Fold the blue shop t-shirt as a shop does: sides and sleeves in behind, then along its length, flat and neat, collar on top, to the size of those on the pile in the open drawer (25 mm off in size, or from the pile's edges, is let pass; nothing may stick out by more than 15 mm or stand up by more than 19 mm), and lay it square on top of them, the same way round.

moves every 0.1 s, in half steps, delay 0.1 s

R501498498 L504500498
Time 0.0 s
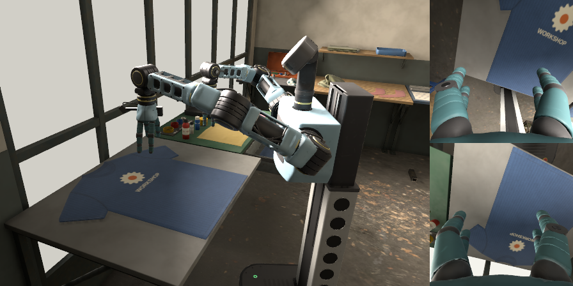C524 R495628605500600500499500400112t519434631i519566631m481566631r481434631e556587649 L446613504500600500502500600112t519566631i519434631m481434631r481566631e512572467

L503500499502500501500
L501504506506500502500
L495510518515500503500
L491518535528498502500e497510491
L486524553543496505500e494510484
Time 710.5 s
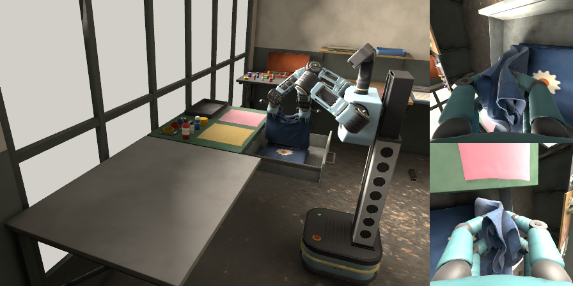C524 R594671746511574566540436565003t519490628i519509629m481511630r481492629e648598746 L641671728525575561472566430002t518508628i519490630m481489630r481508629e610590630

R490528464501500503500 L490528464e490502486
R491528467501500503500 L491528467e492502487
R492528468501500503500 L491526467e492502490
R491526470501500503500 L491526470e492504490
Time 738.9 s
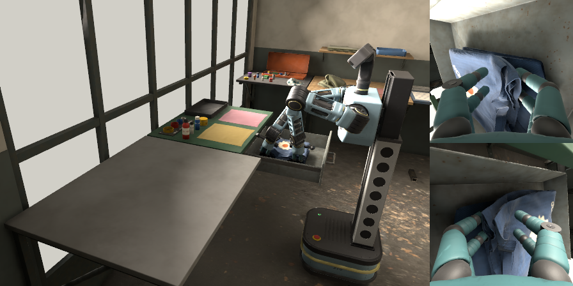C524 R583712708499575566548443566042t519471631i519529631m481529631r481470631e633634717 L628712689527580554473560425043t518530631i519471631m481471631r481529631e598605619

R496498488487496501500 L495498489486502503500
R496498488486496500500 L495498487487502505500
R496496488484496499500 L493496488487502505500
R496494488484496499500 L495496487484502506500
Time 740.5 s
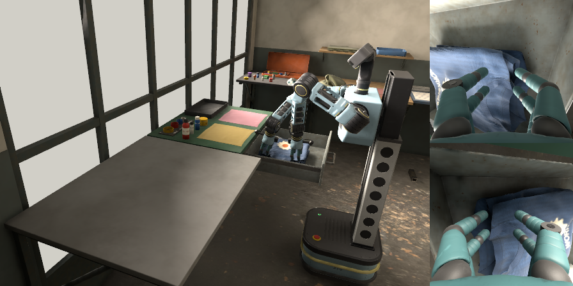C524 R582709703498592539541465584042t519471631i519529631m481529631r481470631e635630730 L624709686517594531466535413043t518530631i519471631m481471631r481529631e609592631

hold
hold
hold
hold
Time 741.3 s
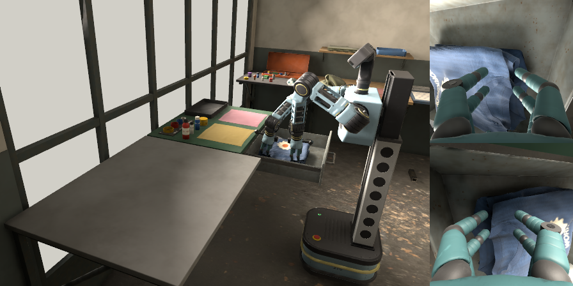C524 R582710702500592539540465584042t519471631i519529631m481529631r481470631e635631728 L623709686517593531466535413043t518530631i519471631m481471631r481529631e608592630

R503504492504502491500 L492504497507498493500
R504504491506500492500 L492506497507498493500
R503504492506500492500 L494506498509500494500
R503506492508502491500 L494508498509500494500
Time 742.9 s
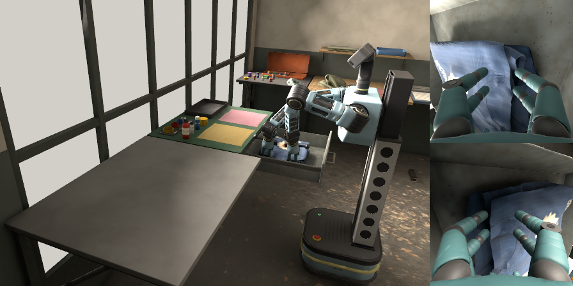C524 R584713703510586549537451579042t519471631i519529631m481529631r481470631e634635720 L621714689525587544470550418043t518530631i519471631m481471631r481529631e599604621

R507494512 L507492512
R507492512 L506492509
R506492509 L506492509
R504492508 L504492508
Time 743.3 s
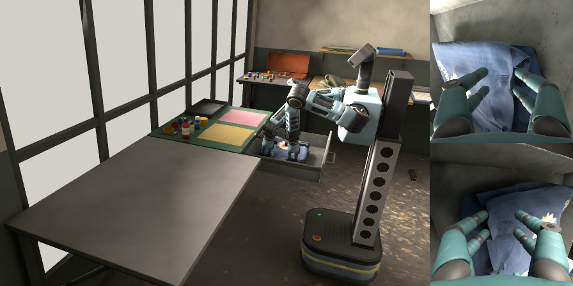C524 R585712705510586549537451579043t519471631i519529631m481529631r481470631e634634722 L622713690525587544470550418043t518530631i519471631m481471631r481529631e599603622

hold
hold
hold
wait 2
R503500502496500502500t500501500i500499500m500499500r500501500 L503500499496500502500t500498499i500502499m500502499r500498499
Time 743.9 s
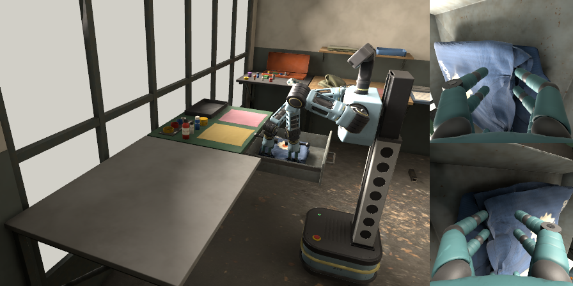C524 R585712706510586549537451579043t519471631i519529631m481529631r481470631e634634723 L622712691525587544470550418043t518530631i519471631m481471631r481529631e600603622

R503502502491500503500t500507498i500491498m500490498r500509498 L503502499492500504500t500493499i500510498m500510498r500490498
R503502502487500505500t500513496i500482495m500481495r500518495 L501502498487500505500t500488497i500518495m500518495r500482495
R503504499486500507500t500517495i500475492m500474492r500525492 L501504498486500507500t500483495i500525492m500525492r500475492
R501504498484498506500t500514496i500479493m500479492r500521493 L499504497484500506500t500485495i500522492m500521492r500479492
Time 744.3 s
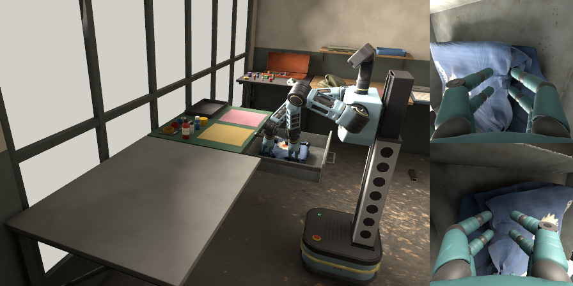C524 R585712706508589544538456581014t519483628i519514627m481513627r481486627e635633727 L622712691522589539469544416014t518517628i519487627m481487627r481513627e602601626

R501504496484498506500t500511498i500485495m500485495r500515495 L501504496484502506500t500489497i500515495m500515495r500485495
R499504497484498506500i500493499m500491498r500509498 L501504496484502506500t500495500i500506499m500506499r500494499
R498504496484498506500t500504500i500496500m500492498r500508498 L501504496486502507500t500498501i500501501m500504500r500496500e514496522
R499502494i500497500m500493498r500508498 L501504496488500507500t500498501i500500501m500504500r500496500
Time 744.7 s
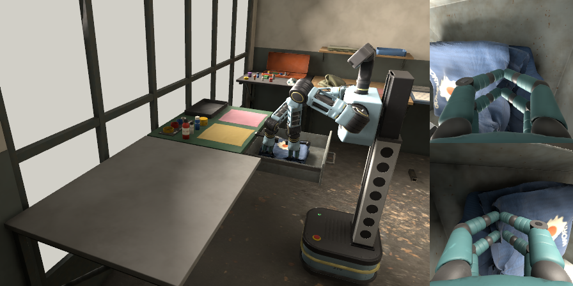C524 R585713705505593537539464585000t519490627i519504625m481507627r481491627e636633731 L622713690520593531467536413000t518510627i519497625m481494626r481506626e605599631

R499502494493500503500t500505499i500495499m500492497r500509497 L500504493t500497500i500502500m500505499r500495499
R500502493t500506499i500494498m500490496r500511496 L500502493t500495499i500505499m500508498r500492498
R500502493t500507498i500491496m500487494r500513494 L498502492t500494498i500508497m500510496r500490496
R498502492t500509497i500489495m500484493r500516493 L498502492t500491496i500512494m500514493r500486493
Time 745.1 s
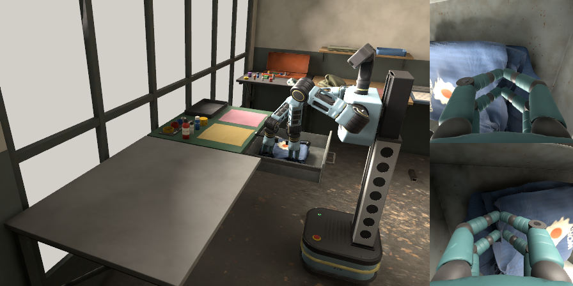C524 R584714704504594534539467586000t519492628i519504626m481508628r481492628e636633732 L622714689518594528467533411000t518508628i519496626m481494628r481506628e606598632

R498502492t500509496i500488494m500483492r500517492 L498502492t500490496i500512494m500515492r500485492
R497502493t500509496 L500502493i500513494
R499502494t500510496i500487494m500482491r500518491 L500502493m500515492r500485492
R499500494 Lm500516492
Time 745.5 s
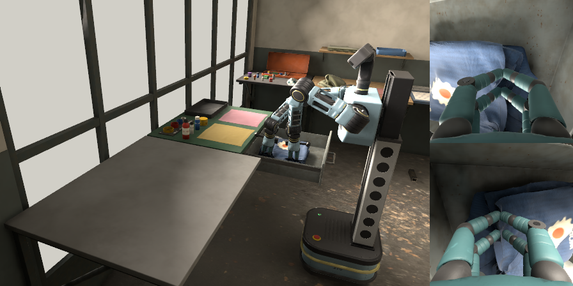C524 R584714703504594534539467586000t519493628i519504627m481508629r481491629e636634730 L621714688518594528467533411000t518508628i519497627m481494628r481505628e606598631

R501500496i500487493 L501500496t500490495r500484492
R501500496t500510495i500486492m500481490r500519490 L501500496i500513493
Lt500501502i500496504m500498503r500502503
L501500498i500497504
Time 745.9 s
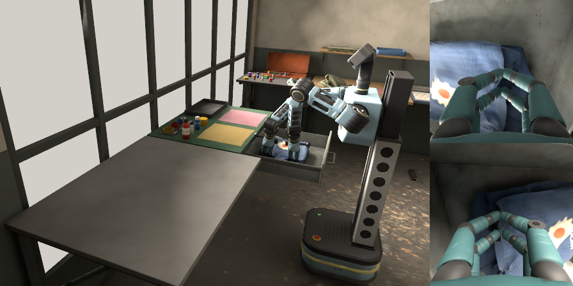C524 R584714703504594534539467586000t519493629i519504627m481507629r481491629e636634730 L621715687518594528467533411000t518508629i519496628m481494629r481506629e605598631

Lt500499502i500498503m500500502r500500502
Lt500497501i500502501m500503501r500497501
Lt500496500i500504500m500504500r500496500
Lt500494500i500505500m500505500r500495500
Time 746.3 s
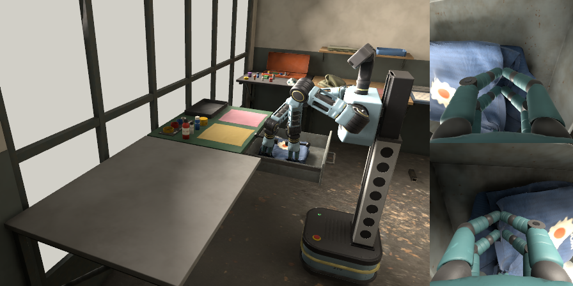C524 R584714702504594534539467586000t519493629i519504627m481507629r481491629e636634730 L621715687518594528467533411000t518508632i519494631m481493632r481507632e605598631

Lt500494500i500506500m500506500r500494500
Lt500493499m500507499r500493499
Lt500491495i500512494m500512494r500488494
Lt500484492i500523488m500522488r500478488
Lt500480489i500530482m500529482r500471482
Li500529482
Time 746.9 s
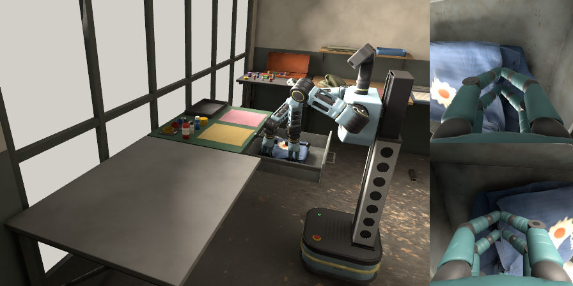C524 R584714702504594534539467586000t519493629i519504627m481507629r481491629e636634730 L621715687518594528467533411000t518505632i519495633m481495632r481505632e605598631

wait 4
L501492498m500527483r500473483
L501484496t500487493i500521488m500520488r500480488
L500478493t500497497i500507495m500507495r500494495
L498476492500502500500t500503499i500498498m500498498r500502498
L497476491t500509499i500491498m500492499r500509499
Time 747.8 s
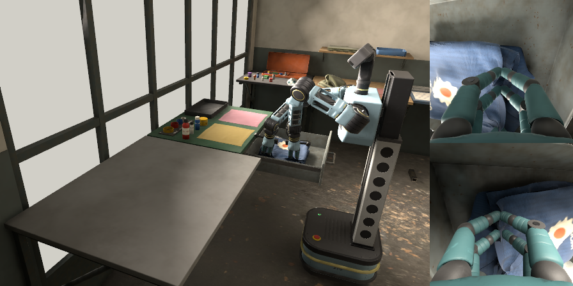C524 R584714702504594534539467586000t519493629i519504627m481507629r481491629e636634730 L621712686518594528467533412000t518507631i519494632m481494632r481507631e605596629

L497480491t500504500i500496500m500496500r500504500
L498484492t500508500i500491500m500491500r500508500
L499488494i500494500m500494500
Lt500507500i500492500m500492500r500508500
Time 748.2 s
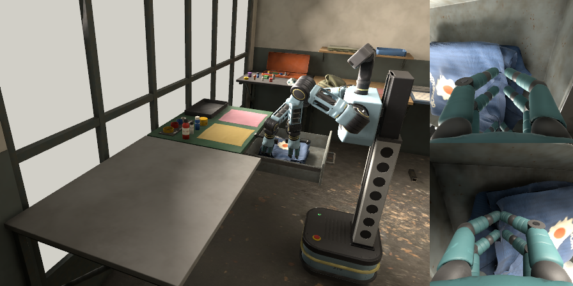C524 R584714702504594534539467586000t519493629i519504627m481507629r481491629e636634730 L620709685518594528466533412014t518515631i519485631m481486631r481514631e605595626

Li500495500
hold
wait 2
Lt500503500i500497500m500497500r500503500
hold
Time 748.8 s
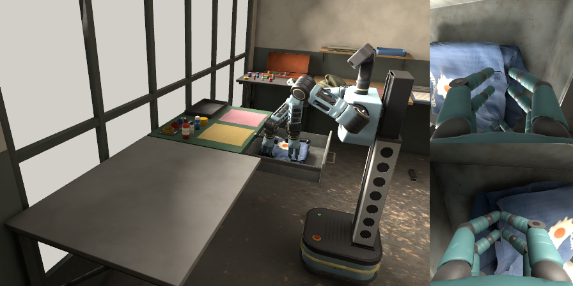C524 R584714702504594534539467586000t519493629i519504627m481507629r481491629e636634730 L620709685518594528466533412023t518520631i519480631m481480631r481520631e605594626

L502502501t500505500i500495500m500495500r500505500
hold
L503504502t500505500i500495500m500495500r500505500
hold
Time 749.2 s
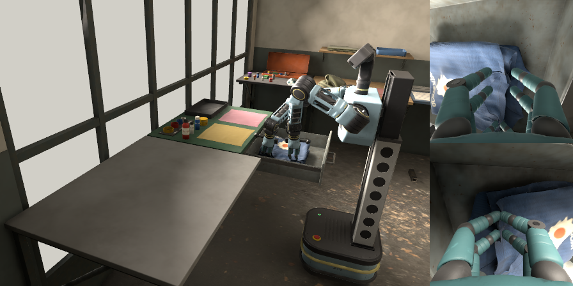C524 R584714702504594534539467586000t519493629i519504627m481507629r481491629e636634730 L620709685518594528466533412033t518525631i519476631m481476631r481525631e605595626

L503502502
L502502504
hold
L503500502
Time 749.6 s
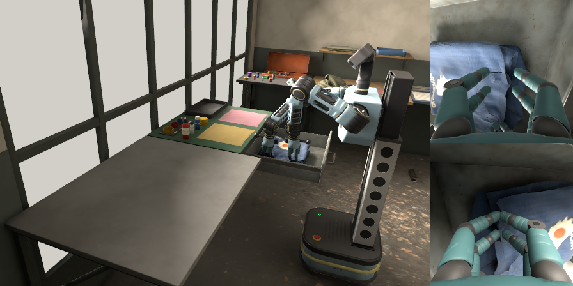C524 R584714702504594534539467586000t519493629i519504627m481507629r481491629e636634730 L620710686518594528466533412039t518528631i519473632m481473631r481527631e605595627

hold
hold
hold
L500502500497500498500t500499500i500501500m500501500r500499500
L500506500494500494500t500495499i500508498m500508498r500492498
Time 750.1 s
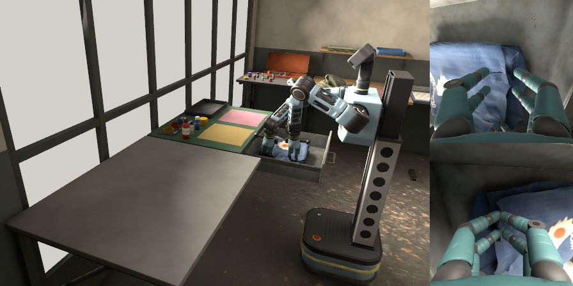C524 R584714702504594534539467586000t519493629i519504627m481507629r481491629e636634730 L621710686518594528466533412039t518528631i519473632m481473631r481527631e605595627

R502500501498500499500 L500508500493500493500t500497500i500503500m500503500r500497500
R502500501499500497500 L499510497491500492500t500494499i500510498m500510498r500491498e476536482
L499512497491500492500t501500500i500499500m500499500r500501500e476540482
R501498498499500497500 L499514497491500492500t500501500e476542482
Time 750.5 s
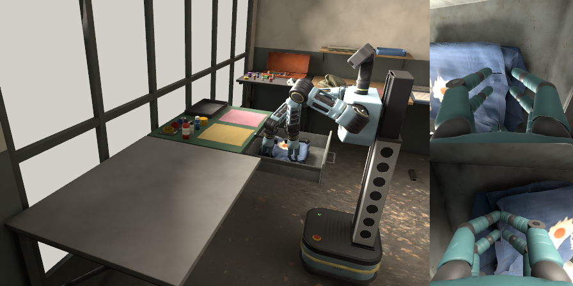C524 R584715703504594534539467586000t519493629i519504627m481507629r481491629e636634730 L620711686522595524467530410027t518522631i519480630m481480630r481521630e602600625

R501498498 L499516497493500493500m500496501e480540487
R501498498499500497500 L497516498493500496500e483536489
R503500499499500497500 L499516497e487532491
R502500501498500496500 L499516497e488528492
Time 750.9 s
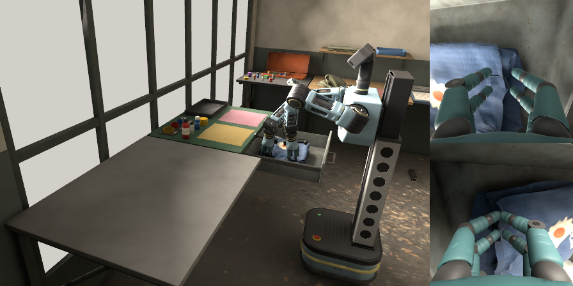C524 R584715702506594533538467586000t519493629i519504627m481507629r481491629e636634729 L620714685526595520468528409032t518524631i519476631m481476631r481524631e599606623

L501516496e490526493
L499516497e491522492
L499514497e491524492
R501498498498500499500 L499512497m500501499e492520490
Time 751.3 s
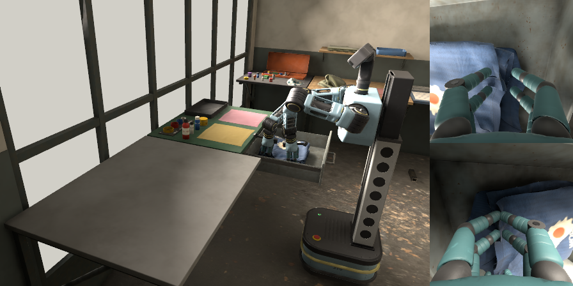C524 R584715703507594532538467587000t519493629i519504627m481507629r481491629e636634729 L620716685526595519468527409032t518524631i519476631m481476631r481524631e598609622

L501508498t500496499i500506499m500507498r500494499e492520490
L503504499t500496500i500504500m500505500r500496500e494518491
L503500502t500496501i500504501r500496501e494516491
L504498505t500499500i500502500m500502500r500498500e494518491
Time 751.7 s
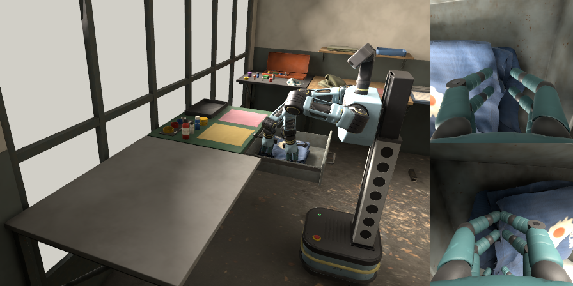C524 R584715702508595532538468587000t519493629i519504627m481507629r481491629e636635729 L620718685526595519468527409025t518521631i519480630m481481630r481520630e597612621

L506498506t500493498i500511497m500511497r500489497e494518491
L506498506t500495500i500505500m500504500r500496500e496514495
L506496506m500502501r500497501e496514495
L506496506t500498501i500501502m500501502r500499502e496514495
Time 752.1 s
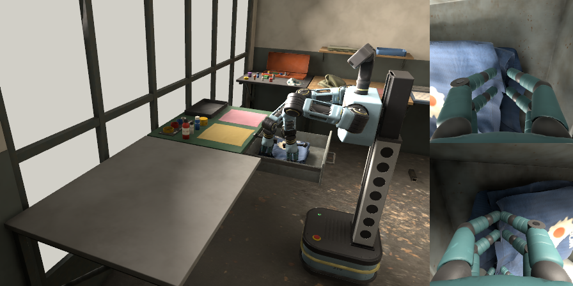C524 R584715702508595532538468587000t519493629i519504627m481507629r481491629e636635729 L620718686526595519468527409013t518515630i519486630m481486630r481514630e596614620

L506496506i500501501m500501501
R503500499 L506498506t500493498i500509497m500509497r500491497
L504496508t500487494i500519491m500518491r500482491
Lt500485493i500523488m500523488r500477488
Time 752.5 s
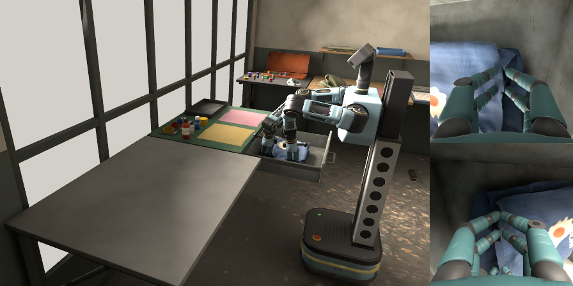C524 R584715702508595532538468587000t519493629i519504627m481507629r481491629e636635729 L621717687526595519468527409004t518510630i519491630m481491630r481510630e596615620

L504498505m500519490
hold
hold
hold
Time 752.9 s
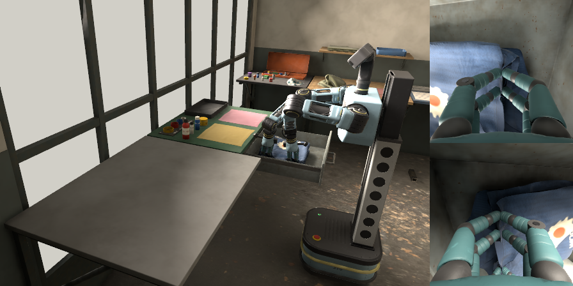C524 R584715702508595532538468587000t519493629i519504627m481507629r481491629e636635729 L621717688526595519468527409000t518508629i519493629m481492629r481508629e596615620

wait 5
R501498498 L501498498
L501496496502500501500
R499496497 L501494496
R498494496 L499492494e496502488
R497494493 L500490493502500504500e496502485
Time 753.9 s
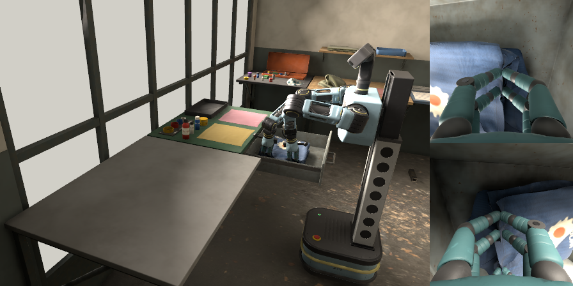C524 R583715702508595532538468587000t519493629i519504627m481507629r481491629e636634728 L621716687525595520468528409000t518508629i519493629m481492629r481508629e596614619

R497494493 L500490493e495502482
R497494493 L500490493502500504500e495500482
R497494493500498500500 L500490493503500502500
R497494493 L500492493503500502500
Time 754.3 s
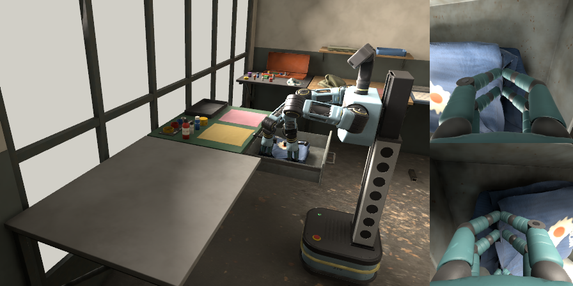C524 R583714701508595532538468587000t519493629i519504627m481507629r481491629e635634727 L621715686524595521468528410000t518508629i519493629m481492629r481508629e595614617

L500492493503500502500
R499496494 L502492494502500504500
R499496497 L502494494
R499496497
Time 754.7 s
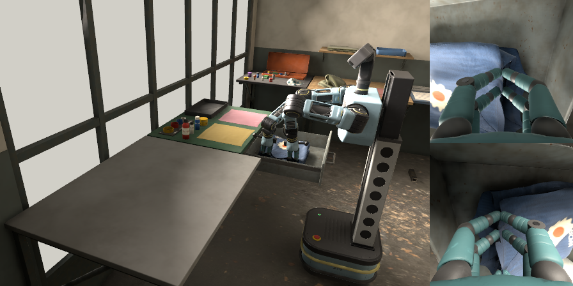C524 R582713700508595532537468587000t519493629i519504627m481507629r481491629e635634726 L620714685522595523468529410000t518508629i519493629m481492629r481508629e595613616

hold
L501498498
hold
hold
hold
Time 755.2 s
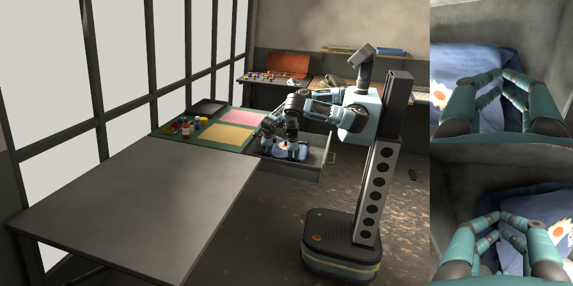C524 R582713700508595532537468587000t519493629i519504627m481507629r481491629e635634726 L620714685522595523467529410000t518508629i519493629m481492629r481508629e595612615

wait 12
R501498498502500501500
R499496497501500503500 L499498497
L499496497499500502500
R498496496499500504500 L499496494e499502494
R498496496498500506500 L499496494499500504500e497506491
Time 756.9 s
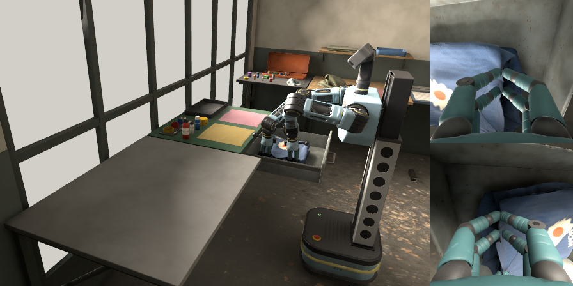C524 R582713700506594532537468587000t519493629i519504627m481507629r481491629e635634726 L620713685521595522467528410000t518508629i519493629m481492629r481508629e595612615

R496494495498500506500 L499496494499500504500e497510491
R496494495498500506500 L497496493499500504500e497506491
R496494495500500507500 L497494493499502504500e499500494
R496494495500500507500 L498494492498502503500e501494498
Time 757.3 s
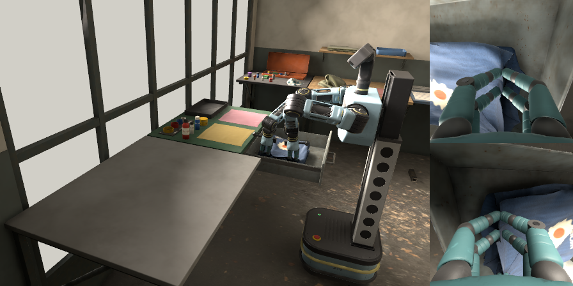C524 R581712699503595531538470587000t519493629i519504627m481507629r481491629e635633727 L619713684520596522466527410000t518508629i519493629m481492629r481508629e595612614

R494494494500500507500 L498494492497500505500e501494498
R494494494497500508500 L498496492e501494498
R496494492497500508500 L500496493499500504500
R496494495498500506500 L500496493499500504500
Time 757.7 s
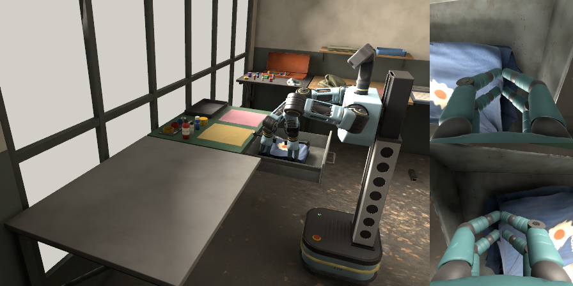C524 R579711698499595531540472587000t519493629i519504627m481507629r481491629e635633728 L619712682517596521466526410000t518508629i519493629m481492629r481508629e595611613

R498494496498500506500 L499496494
R498494496499500504500t500500502i500503504m500505502r500495502 L498496496498500503500
R499496497 L499498497
Rt500501502i500501503
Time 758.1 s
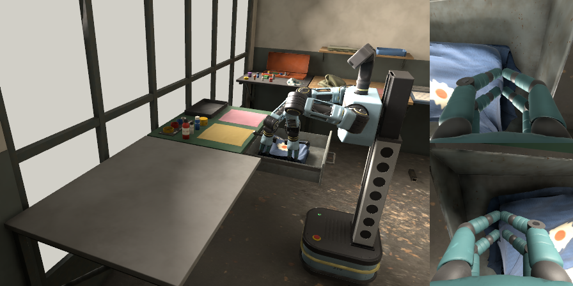C524 R579711697497595530540473588000t519492631i519506630m481510630r481489630e635632728 L618712682516597520465524409000t518508629i519493629m481492629r481508629e595610614

Rt500504500i500497501
Rt500505500i500496500
Rt500506500i500495500
Rt500507499i500494499
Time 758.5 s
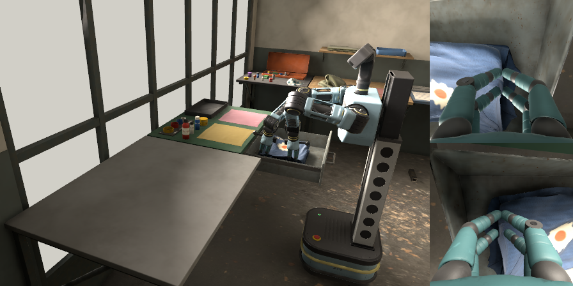C524 R579711697497595530540474588000t519494632i519506632m481512631r481487631e635632728 L618712682516597520465524409000t518508629i519493629m481492629r481508629e595610614

Rt500508496i500489495m500492497r500509497
Rt500514492i500479488m500482492r500518492
Rt500518489i500472483m500476488r500524488
hold
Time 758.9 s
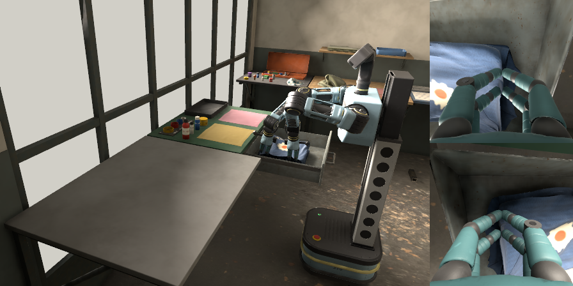C524 R579711697497595530540474588000t519496631i519506632m481507629r481492629e635632728 L618712682516597520465524409000t518508629i519493629m481492629r481508629e595610614

Rm500480489
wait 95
R503500499497500501500
R504502501t499514493i500477487m500483492r500517492
R504504501494500501500t499501497i500493495m500496498r500505498
R506506502494498501500t500495499i500503498m500503501r500499501
R506506502493498503500t500486499i500514499m500512501r500489501
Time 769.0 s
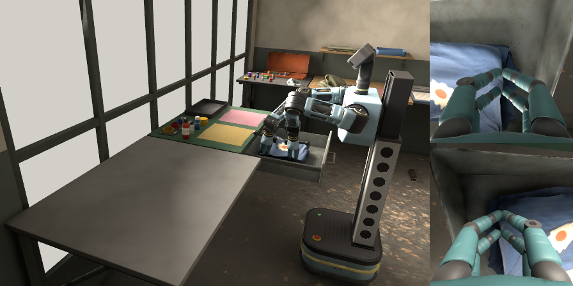C524 R579711697496596529540475588000t518494631i519506631m481508630r481491630e635632729 L618712682516597520465524409000t518508629i519493629m481492629r481508629e595610614

R506506502493498503500t500493500i500508500m500508501r500493501
R504508501t500490501i500512501m500511501r500489501
R503508499494500501500i500507500r500494500
R503510499t500495500m500504500r500496500
